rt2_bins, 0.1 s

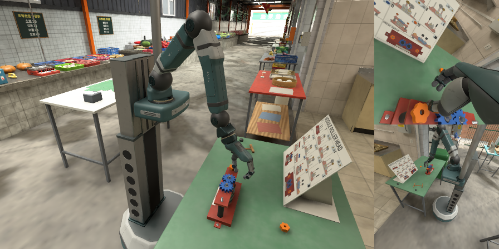R 517 -160 112, 0 1 -100, 93 -37 -1, 31, tips 13 29 123, 24 75 125, 7 75 125. Base. Camera 591 -862 652, -37 82 -44, 91 41 1

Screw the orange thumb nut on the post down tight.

0 124 129 128 128 128 128 159 128 127 128 128 128 128 128 128 128 128 128 128
